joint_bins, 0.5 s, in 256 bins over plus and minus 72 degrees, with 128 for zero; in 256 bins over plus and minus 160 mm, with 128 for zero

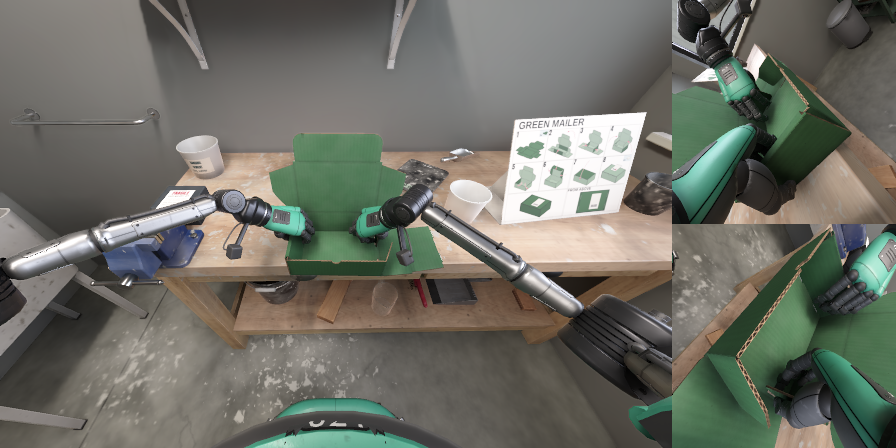R joints 42 36 -51 101 44 -68 -42, 517 -115 24, 41 -33 -85, 21 94 -27, 18, tips 15 41 123, 24 53 121, 3 95 124, -12 88 122, -27 70 109. L joints 67 50 -82 94 98 -40 -68, 509 104 25, 35 -7 -93, 3 100 -6, 18, tips 14 -30 123, 21 -64 124, 4 -62 125, -12 -61 122, -27 -62 109. Torso joints 325. Base. Head 0 43. Camera 100 0 503, 70 0 -71, 0 -100 0

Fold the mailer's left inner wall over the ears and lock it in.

128 128 128 128 128 128 128 8 128 128 128 128 128 128 128 128 128 128 128 128 128 128 128 119 132 136 125 151 130 104 2 129 124 126 128 132 127 128 132 127 128 131 127 128 129 128 128 128 128 128 128 128
